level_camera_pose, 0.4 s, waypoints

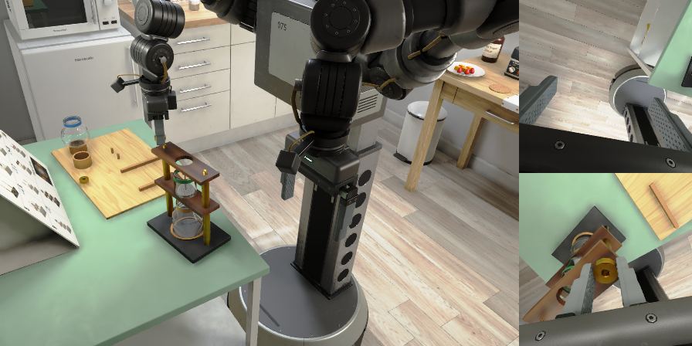R -220 551 939, 0 100 0, -24 0 97, 27. L 104 440 537, 0 100 0, -61 0 79, 110. Base. Camera 820, 3 57 82, 100 -5 0
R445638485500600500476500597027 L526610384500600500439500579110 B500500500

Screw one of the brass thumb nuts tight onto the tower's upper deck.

R447639485500600500476500597000
